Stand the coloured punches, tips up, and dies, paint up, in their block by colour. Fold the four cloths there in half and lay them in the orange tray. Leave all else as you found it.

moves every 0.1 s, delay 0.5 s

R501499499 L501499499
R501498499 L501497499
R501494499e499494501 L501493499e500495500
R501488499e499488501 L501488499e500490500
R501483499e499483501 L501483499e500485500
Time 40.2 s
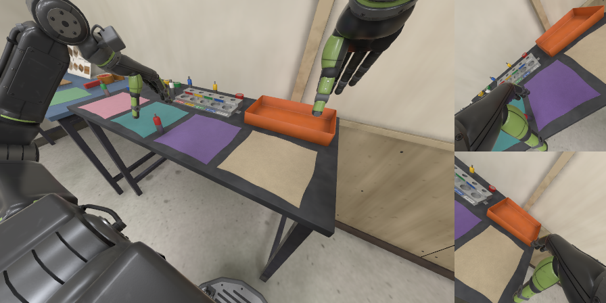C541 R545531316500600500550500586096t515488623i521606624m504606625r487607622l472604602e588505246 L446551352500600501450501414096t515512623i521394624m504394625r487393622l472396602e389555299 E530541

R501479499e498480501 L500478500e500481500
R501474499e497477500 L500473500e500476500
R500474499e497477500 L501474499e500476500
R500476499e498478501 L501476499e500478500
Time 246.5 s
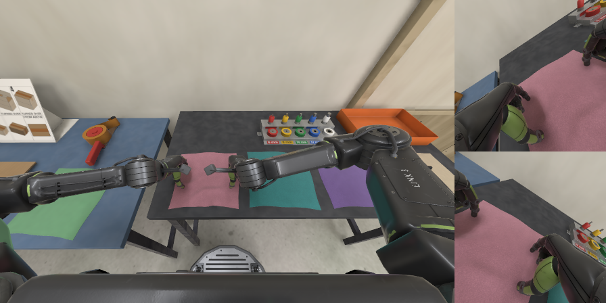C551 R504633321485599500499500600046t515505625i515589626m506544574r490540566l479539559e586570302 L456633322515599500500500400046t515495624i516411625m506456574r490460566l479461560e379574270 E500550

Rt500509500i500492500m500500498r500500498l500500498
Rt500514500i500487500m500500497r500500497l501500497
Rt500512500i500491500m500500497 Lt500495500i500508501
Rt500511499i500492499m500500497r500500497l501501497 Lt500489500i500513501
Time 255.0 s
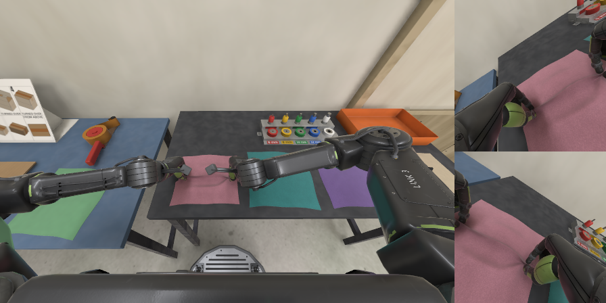C551 R504634321485599497499503600000t516539623i516555624m507545563r490543556l478542551e587570302 L456634321515599498501498400000t515455624i516441626m507456566r490459558l478460553e379574270 E500550

R501493499 L501492499r500499499
R501493499 L501493499
R501493500 L501494499
R501493500 L501493499
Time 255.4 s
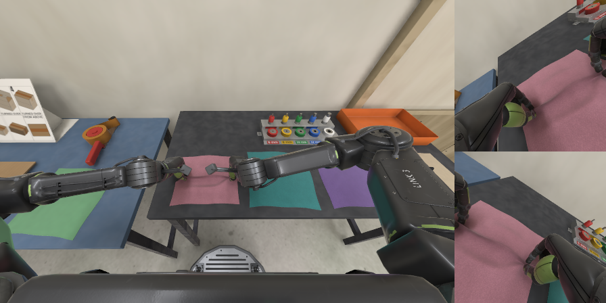C551 R504633321485599497499503600000t516540623i516555624m507545563r490543556l478542551e587569302 L456633320515599497501497400000t515455624i516441626m507455563r490458556l478458551e379573270 E500550

R501493499 L501493499
R501494499 L501494499
R501495499 L501495499
hold
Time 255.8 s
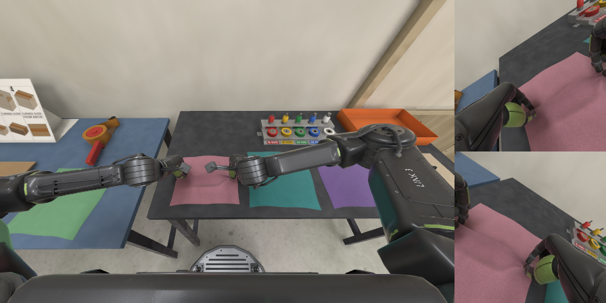C551 R504630321485599497499503600000t516540623i516555624m507545563r490543556l478542551e587568302 L456631320515599497501497400000t515455624i516441626m507455563r490457556l478458551e379572270 E500550

hold
hold
hold
hold
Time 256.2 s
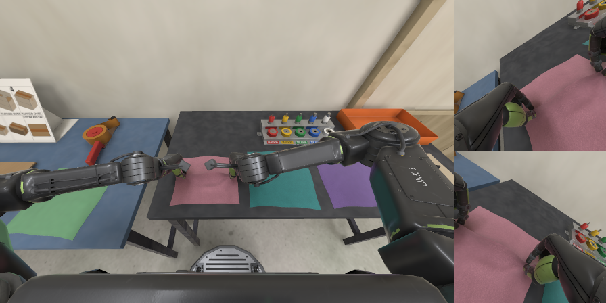C551 R505628321485599497499503600000t516540623i516555624m507545563r490543556l478542551e588566302 L457629320515599497501497400000t515455624i516441626m507455563r490457556l478458551e379572270 E500550

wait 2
R500494499 L500494499
R501489499501500500500 L500489499
R501484499 L501483499
R501481499 L501480499501500500500
R500479499 L500479499
R501479499 L500480499
R501480499501500500500 L501480500
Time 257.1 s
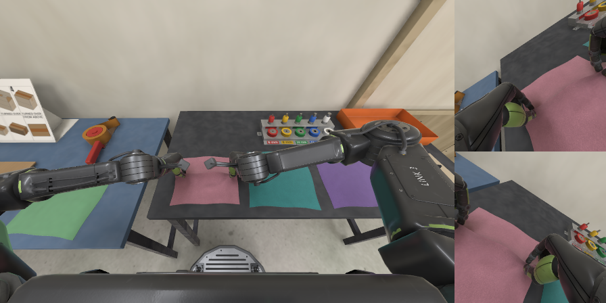C551 R505626321485599498499502600000t516540623i516555624m507545563r490543556l478542551e588565302 L456626320515599497501497400000t515455624i516441626m507455563r490457556l478458551e378571270 E500550

R501480499 L501479500501501501500
R501479499 L501479499
R501479499 L500479499e498488501
R500480500 L500479500
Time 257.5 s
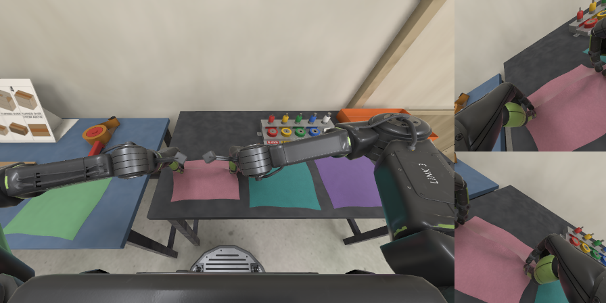C551 R504618321485599498499502600000t516540623i516555624m507545563r490543556l478542551e588560303 L456618320515599498501498400000t515455624i516441626m507455563r490457556l478458551e378568270 E500550

R500480501501500500500i501495499 L500480501501500500500
R501480502 L501480502
R501480503 L501480503
R501481504 L501480504
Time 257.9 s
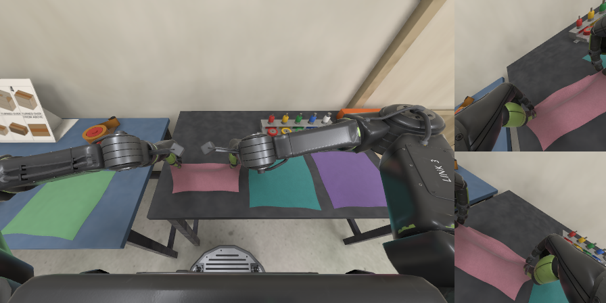C551 R505609321485599499499501600000t516540623i516555624m507545563r490543556l478542551e588555303 L456610320515599499500499400000t515455624i516441626m507455563r490457556l478458551e377564271 E500550

R501481505 L501480505
R501481506 L501481506
R501481507i500495498 L501481507
R501481507 L501481508
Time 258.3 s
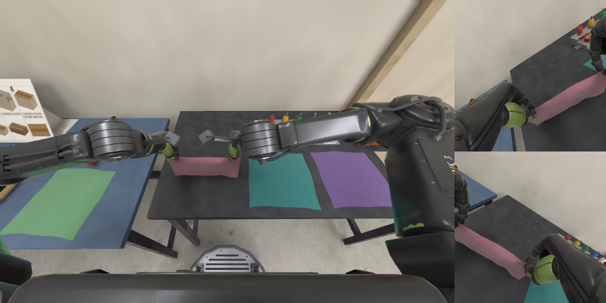C551 R505601322485599500499500600000t516539623i517554624m507545563r490543556l478542551e589551302 L456601321515599500500500400000t515455624i516441626m507455563r490457556l478458551e378560271 E500550

R500481507i501495498 L501482507
R500486505 L501485506
R501490503 L501489503
R501494501 L501494501
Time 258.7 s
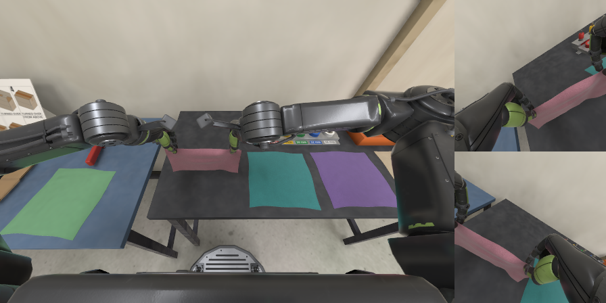C551 R505593325485599500499500600000t516539623i517554624m507545563r490543556l478542551e589546302 L456593324515599500500500400000t515455624i516441626m507455563r490457556l478458551e379557273 E500550

hold
hold
hold
hold
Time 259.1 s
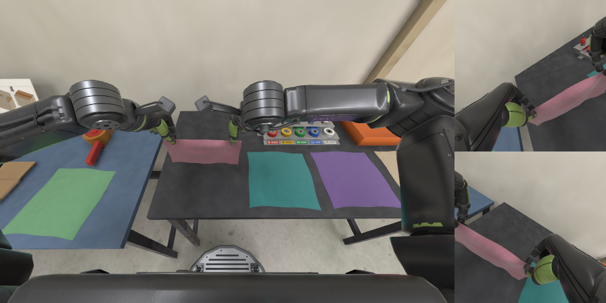C551 R504587327485599500499500600000t516539623i517554624m507545563r490543556l478542551e589543301 L456587327515599500500500400000t515455624i516441626m507455563r490457556l478458551e380555275 E500550

hold
hold
hold
hold
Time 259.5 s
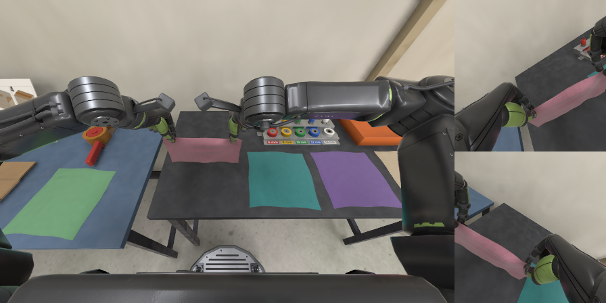C551 R504587328485599500499500600000t516539623i517554624m507545563r490543556l478542551e589543301 L456587327515599500500500400000t515455624i516441626m507455563r490457556l478458551e380555275 E500550

hold
hold
hold
hold
hold
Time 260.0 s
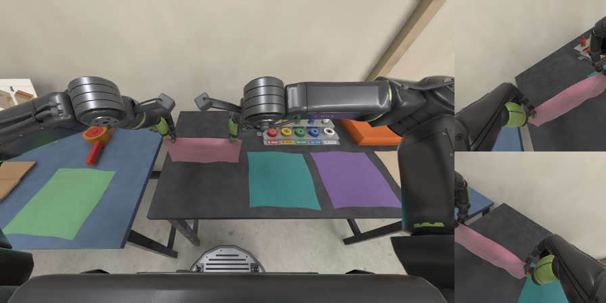C551 R504587328485599500499500600000t515539623i517554624m507545563r490543556l478542551e589543301 L456587327515599500500500400000t515455624i516441626m507455563r490457556l478458551e380555275 E500550

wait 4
E498499
E484497
E457493
E423488
E391482
E368478
E356476
E358477
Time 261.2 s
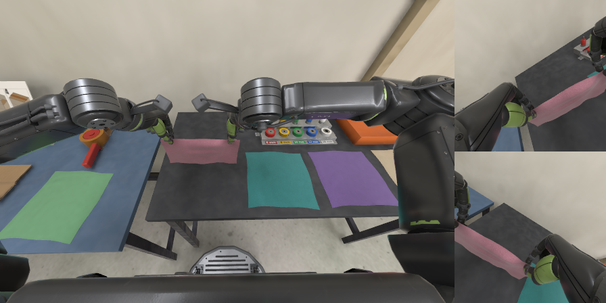C550 R498587328485599499493500600000t515539623i517554624m507545563r490543556l478542551e584543307 L450587324515599501507500400000t515455624i516441626m507455563r490457556l478458551e377555268 E497550

E373480
E399484
E435489
hold
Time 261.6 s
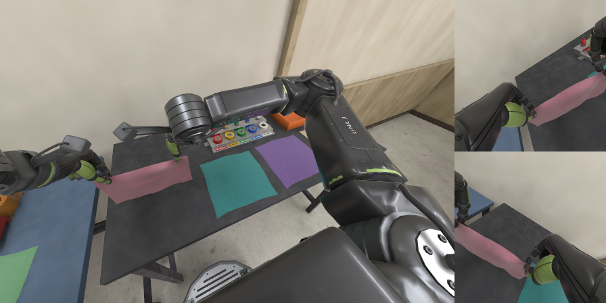C544 R442590308488599491438500579000t515539623i517554624m507545563r490543556l478542551e525546339 L404590279512599509561500421000t515455624i516441626m507455563r490457556l478458551e375558191 E462544

hold
hold
hold
hold
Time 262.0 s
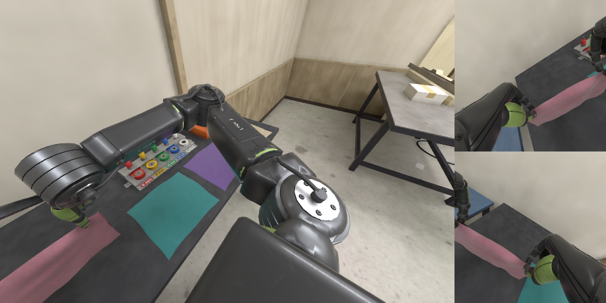C541 R414591279493599487413500549000t515539623i517554624m507545563r490543556l478542551e478547339 L390591237508599513587500451000t515455624i516441626m507455563r490457556l478458551e398559145 E440541

hold
hold
hold
hold
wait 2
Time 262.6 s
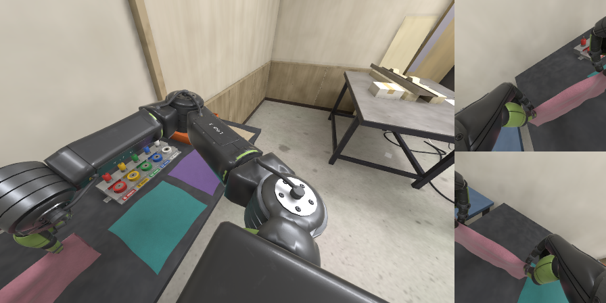C540 R412591275493599486411500545000t515539623i517554624m507545563r490543556l478542551e473548338 L390591232507599513589500455000t515455624i516441626m507455563r490457556l478458551e402559140 E437540

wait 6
E502501
E518502
E546504
E581507
E612510
E634512
E644513
E641513
E625512
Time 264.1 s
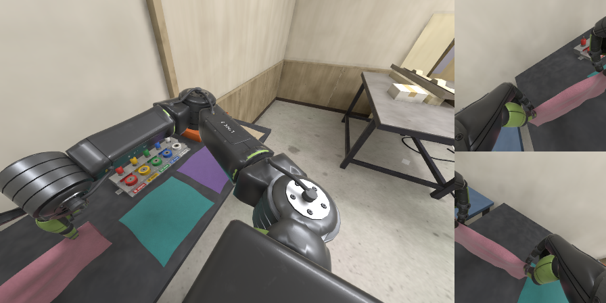C541 R420591288491599488419500558000t515539623i517554624m507545563r490543556l478542551e491547341 L392591249509599512581500442000t515455624i516441626m507455563r490457556l478458551e390559157 E446541

E597509
E561506
hold
hold
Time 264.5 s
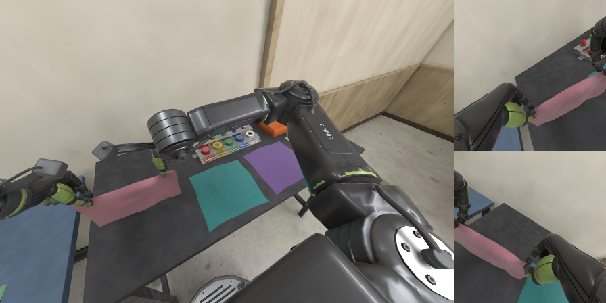C544 R469590322486599494465500594000t515539623i517554624m507545563r490543556l478542551e557546326 L424590305514599505535500406000t515455624i516441626m507455563r490457556l478458551e370558230 E480544

hold
hold
hold
hold
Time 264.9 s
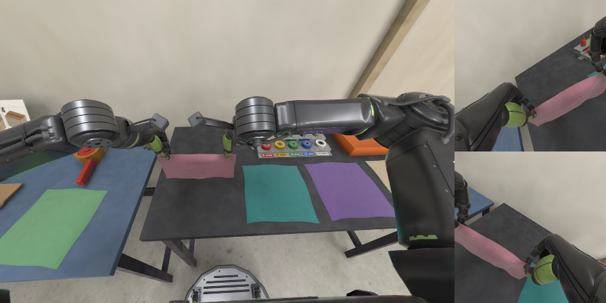C546 R503589327485599499498500600000t515539623i517554624m507545563r490543556l478542551e588545302 L455589326515599500502500400000t515455624i516441626m507455563r490457556l478458551e379557273 E499546

hold
B500498500
B500493500
B500487500
B501481500
B501476500
B501470500
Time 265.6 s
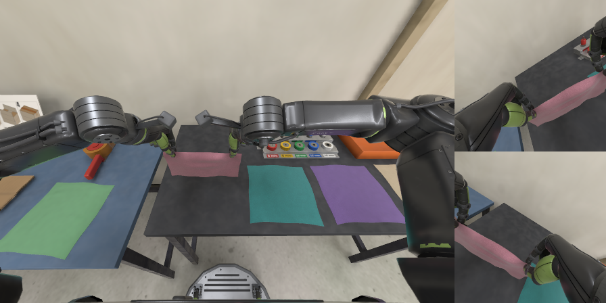C546 R504589327485599500499500600000t515539623i517554624m507545563r490543556l478542551e589545301 L456589327515599500501500400000t515455624i516441626m507455563r490457556l478458551e380557274 E500546

B501465500
B501460500
B502456500
B502451500
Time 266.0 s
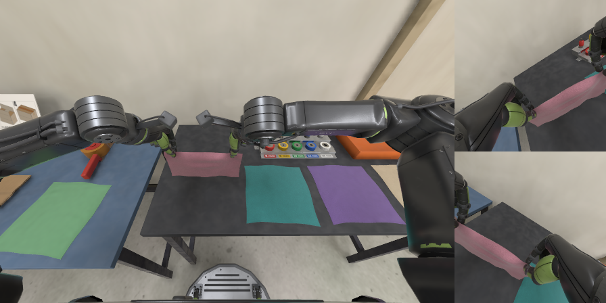C546 R505589327485599500499500600000t515539623i517554624m507545563r490543556l478542551e592545301 L457589327515599500500500400000t515455624i516441626m507455563r490457556l478458551e382557275 E500546

B502447500
B502443500
B502440499
B502437499
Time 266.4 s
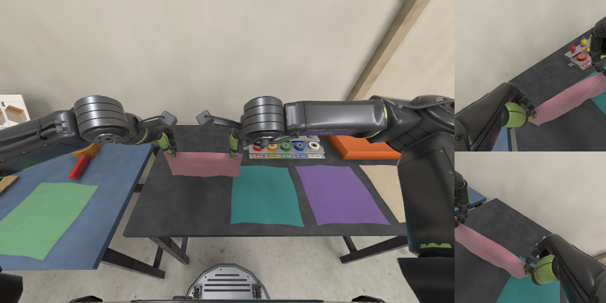C546 R505589327485599500499500600000t515539623i517554624m507545563r490543556l478542551e592545301 L457589327515599500501500400000t515455624i516441626m507455563r490457556l478458551e383557275 E500546

B502434500
B502432500
B502430500
B503429500
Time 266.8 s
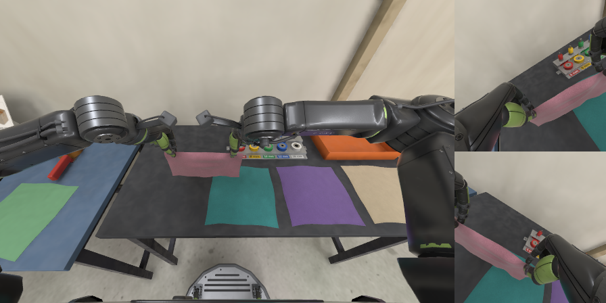C546 R505589327485599500499500600000t515539623i517554624m507545563r490543556l478542551e593545301 L457589327515599500501500400000t515455624i516441626m507455563r490457556l478458551e384557275 E500546

B503429500
B502429500
B502428500
B502429500
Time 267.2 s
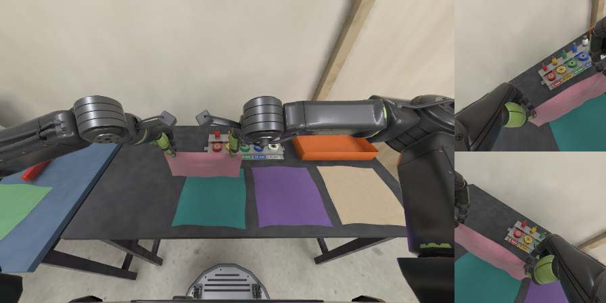C546 R505589327485599500499500600000t515539623i517554624m507545563r490543556l478542551e593545301 L456589327515599500501500400000t515455624i516441626m507455563r490457556l478458551e384557275 E500546

B502431500
B502433499
B502434499
B502437500
